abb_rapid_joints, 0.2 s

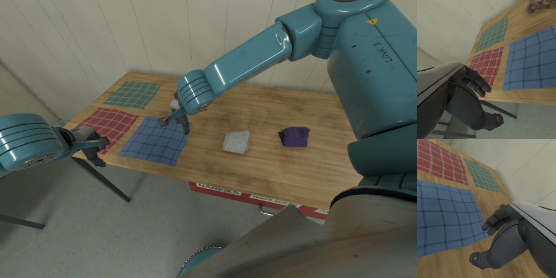R joints 122 34 -122 118 -125 63 -83, 523 -131 943, 3 0 -100, 100 0 3, 48, tips 15 16 124, 21 78 125, 4 79 125. L joints 95 39 -90 118 47 -82 82, 523 128 943, 3 0 -100, -100 0 -3, 48, tips 15 -15 124, 21 -78 125, 4 -78 125. Torso joints 263. Base. Head -28 50. Camera 153 -37 1314, 57 -30 -77, -47 -88 0
T_ROB_R: MoveAbsJ [121.9,33.7,-122.1,118.1,-125.0,62.8,-82.5], vmax, fine, tool0;
T_ROB_R: g_MoveTo 48.0;
T_ROB_R: Set_thumb [15.4,15.5,124.4];
T_ROB_R: Set_index [21.3,78.3,125.4];
T_ROB_R: Set_middle [4.3,78.8,125.3];
T_ROB_L: MoveAbsJ [94.6,39.4,-89.9,117.6,47.3,-82.3,81.5], vmax, fine, tool0;
T_ROB_L: g_MoveTo 48.3;
T_ROB_L: Set_thumb [14.8,-15.1,124.4];
T_ROB_L: Set_index [21.0,-78.4,125.2];
T_ROB_L: Set_middle [4.0,-78.5,125.3];
Set_torso [263.4];
Set_base [0.0,0.0,0.0];
Set_head [-28.0,50.1];

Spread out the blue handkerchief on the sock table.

T_ROB_R: MoveAbsJ [121.9,33.6,-122.1,118.0,-124.9,62.9,-82.6], vmax, fine, tool0;
T_ROB_R: g_MoveTo 47.7;
T_ROB_R: Set_thumb [15.3,15.8,124.4];
T_ROB_R: Set_index [21.3,78.9,125.4];
T_ROB_R: Set_middle [4.3,78.6,125.3];
T_ROB_L: MoveAbsJ [94.6,39.5,-89.9,117.7,47.2,-82.2,81.5], vmax, fine, tool0;
T_ROB_L: g_MoveTo 48.1;
T_ROB_L: Set_thumb [14.8,-15.3,124.4];
T_ROB_L: Set_index [21.0,-79.0,125.2];
T_ROB_L: Set_middle [4.0,-78.9,125.3];
Set_base [11.7,49.8,-5.1];
Set_head [-28.1,50.0];
